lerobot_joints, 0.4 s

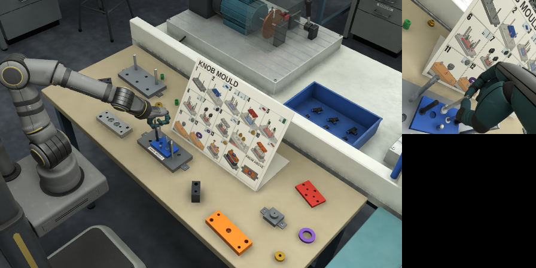R joints -99 25 -132 135 55 31 -51, 399 -134 116, 7 -1 -100, 94 -34 7, 0, tips 15 30 90, 16 45 92, 6 35 59. Torso joints 487. Base. Camera -239 -983 1151, 49 50 -71, 72 -70 0
{"j1.pos": -98.9, "j2.pos": 25.3, "j3.pos": -132.3, "j4.pos": 135.5, "j5.pos": 55.5, "j6.pos": 30.8, "j7.pos": -50.9, "grip.pos": 0, "thumb_x.pos": 14.7, "thumb_y.pos": 30.2, "thumb_z.pos": 90.0, "index_x.pos": 15.7, "index_y.pos": 45.3, "index_z.pos": 91.5, "middle_x.pos": 5.7, "middle_y.pos": 34.8, "middle_z.pos": 58.6, "t1.pos": 487.4, "forward.pos": 0.0, "left.pos": 0.0, "turn_left.pos": 0.0}

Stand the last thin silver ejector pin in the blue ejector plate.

{"j1.pos": -96.8, "j2.pos": 23.4, "j3.pos": -128.9, "j4.pos": 138.0, "j5.pos": 61.3, "j6.pos": 26.5, "j7.pos": -57.0, "grip.pos": 0, "thumb_x.pos": 14.8, "thumb_y.pos": 31.8, "thumb_z.pos": 88.5, "index_x.pos": 16.0, "index_y.pos": 43.7, "index_z.pos": 90.3, "middle_x.pos": 5.6, "middle_y.pos": 34.7, "middle_z.pos": 58.6, "t1.pos": 487.6, "forward.pos": 0.2, "left.pos": 0.1, "turn_left.pos": 0.0}
